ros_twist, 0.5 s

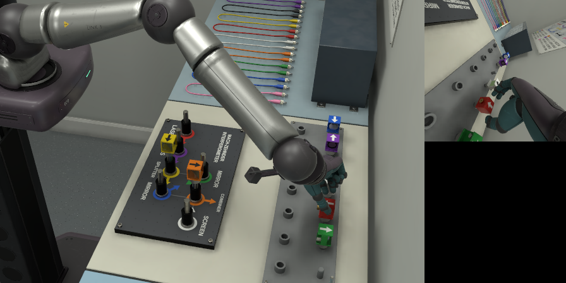R 743 -74 80, 44 0 -90, 0 100 -1, 46, tips 15 16 124, 23 77 125, 6 78 125, -10 40 66, -22 39 60. Base. Camera 679 -925 915, -16 75 -64, 98 22 0

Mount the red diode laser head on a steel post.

twist: {linear: {x: 0.001, y: 0.000, z: -0.022}, angular: {x: 0.00, y: 0.00, z: 0.00}}
gripper: {position: 0.033}
thumb: {thumb_x: 0.000, thumb_y: 0.008, thumb_z: 0.000}
index: {index_x: 0.000, index_y: -0.014, index_z: 0.000}
middle: {middle_x: 0.000, middle_y: -0.013, middle_z: 0.000}
ring: {ring_x: 0.000, ring_y: 0.000, ring_z: 0.000}
little: {little_x: 0.000, little_y: 0.000, little_z: 0.000}
cmd_vel: {linear: {x: 0.000, y: 0.000}, angular: {z: 0.000}}
